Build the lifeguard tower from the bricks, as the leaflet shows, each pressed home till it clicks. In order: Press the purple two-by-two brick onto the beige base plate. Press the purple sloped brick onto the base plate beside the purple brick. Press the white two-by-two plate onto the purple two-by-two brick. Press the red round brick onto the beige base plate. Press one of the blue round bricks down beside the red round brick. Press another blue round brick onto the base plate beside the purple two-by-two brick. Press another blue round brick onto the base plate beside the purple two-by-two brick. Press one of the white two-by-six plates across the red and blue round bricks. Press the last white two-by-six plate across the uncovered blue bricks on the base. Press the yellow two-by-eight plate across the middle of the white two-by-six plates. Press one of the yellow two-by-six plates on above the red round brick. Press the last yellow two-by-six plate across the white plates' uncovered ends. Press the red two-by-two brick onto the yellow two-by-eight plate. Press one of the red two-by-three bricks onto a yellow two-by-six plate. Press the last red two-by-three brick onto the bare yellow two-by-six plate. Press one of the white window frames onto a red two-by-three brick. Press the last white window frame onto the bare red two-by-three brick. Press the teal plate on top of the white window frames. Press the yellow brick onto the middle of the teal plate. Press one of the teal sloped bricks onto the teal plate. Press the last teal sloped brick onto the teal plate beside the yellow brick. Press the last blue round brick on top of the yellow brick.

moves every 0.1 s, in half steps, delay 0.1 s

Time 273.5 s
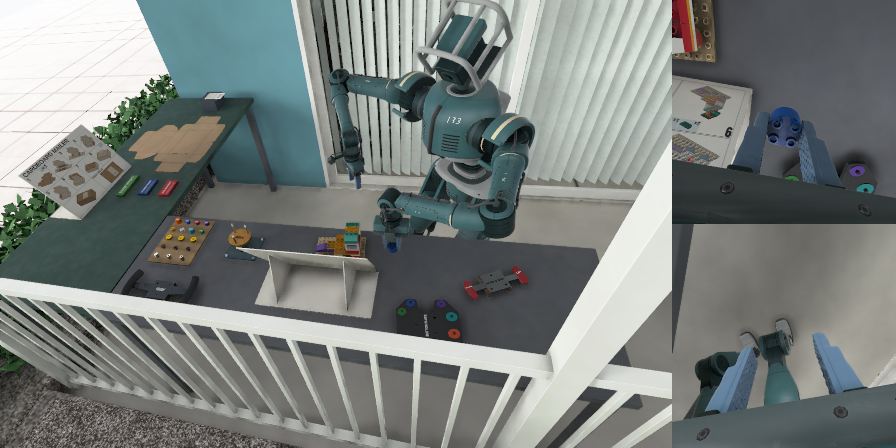C546 R482758554500600500461500592056e478680626 L508751459501600500596499473030e573684417

L419480575502488500500
L417480575500490500500
L417482575500490500500e419492569
L423488571500490502500e429494571
L434500559500492502500e445502564
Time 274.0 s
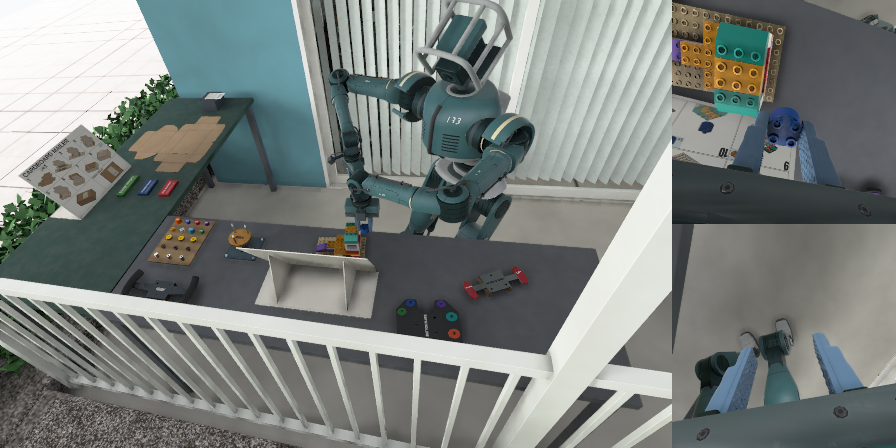C546 R482758554500600500461500592056e478680626 L485745480501600500599499484030e546683437

L456514540500494502500e460510548
L477520519500496500500
L492514506
hold
hold
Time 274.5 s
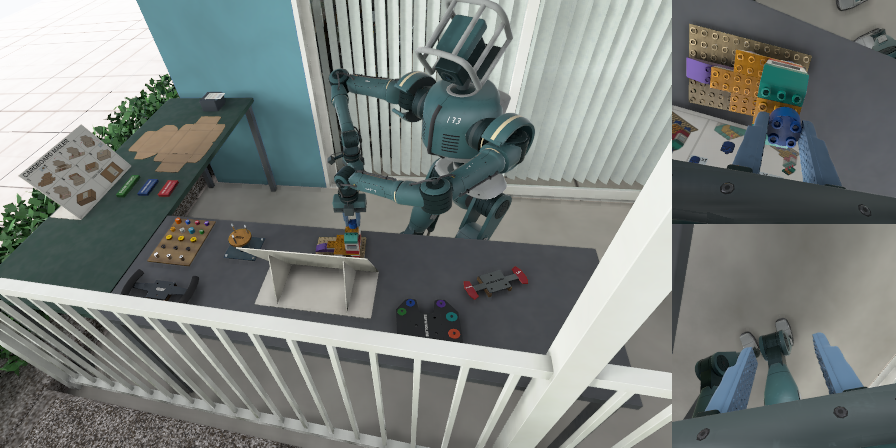C546 R482758554500600500461500592056e478680626 L478748487501600500599499487030e540685445

L502502498
hold
L500504498496500502500
L500508496494500502500
L500510498
L500510498498500500500
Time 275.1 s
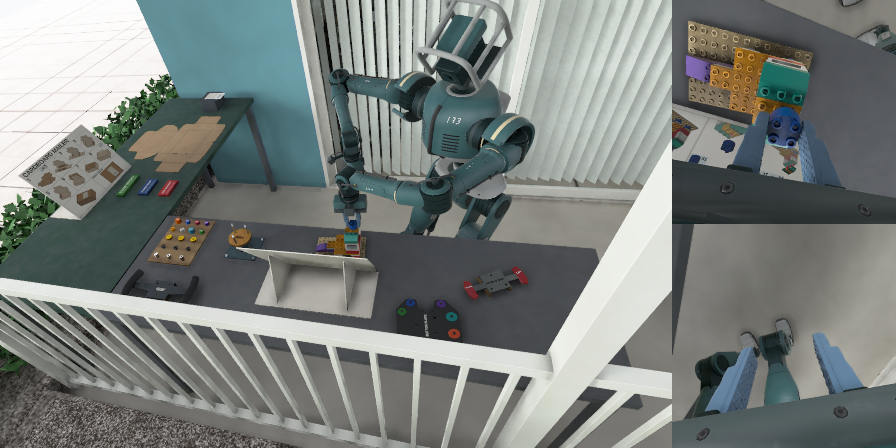C546 R482758554500600500461500592056e478680626 L478749486500600498599500487030e540685444

L500510498
L500508500
L500510500
L500514500
L502520500
